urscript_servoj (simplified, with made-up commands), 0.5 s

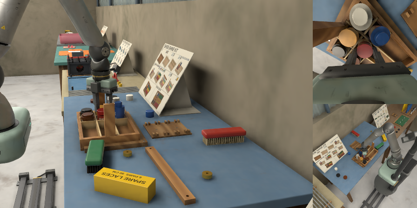R joints -5 22 16 129 -11 30 -16, 406 128 73, 1 1 -100, 71 -71 0, 48. Torso joints 517. Base. Camera 286 -1065 441, 26 92 -28, 96 -27 0
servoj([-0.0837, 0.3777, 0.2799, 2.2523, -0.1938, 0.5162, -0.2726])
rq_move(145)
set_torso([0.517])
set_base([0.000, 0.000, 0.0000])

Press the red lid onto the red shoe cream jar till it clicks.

servoj([-0.0982, 0.4027, 0.2672, 2.2452, -0.2086, 0.5160, -0.2578])
rq_move(168)
